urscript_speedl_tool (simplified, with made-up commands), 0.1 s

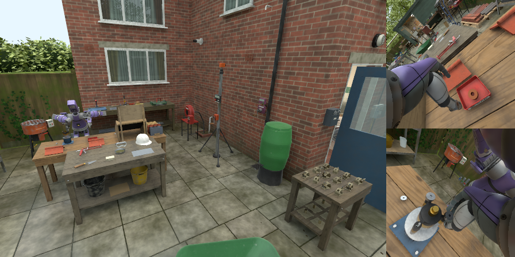R -2084 1120 2954, 0 100 1, -71 0 70, 25, tips 15 27 124, 24 67 126, 6 67 125, -10 40 66. L -1779 1095 3089, 10 100 1, -43 3 90, 49, tips 15 -3 124, 15 -90 125, 6 -44 74, -10 -40 66. Base. Camera 2097, 0 34 94, 100 -1 0

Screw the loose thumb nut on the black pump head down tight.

right: speedl(in_tool([0.005, -0.002, 0.002, 0.03, 0.01, -0.80]), a=5)
right: rq_move(205)
right: set_thumb([0.001, -0.011, 0.001])
right: set_index([0.000, -0.022, 0.001])
right: set_middle([0.000, -0.020, 0.000])
right: set_ring([0.000, 0.000, 0.000])
left: speedl(in_tool([0.000, 0.000, 0.000, 0.00, 0.00, 0.00]), a=5)
left: rq_move(124)
left: set_thumb([0.000, 0.000, 0.000])
left: set_index([0.000, 0.000, 0.000])
left: set_middle([0.000, 0.000, 0.000])
left: set_ring([0.000, 0.000, 0.000])
set_base([0.000, 0.000, 0.00])
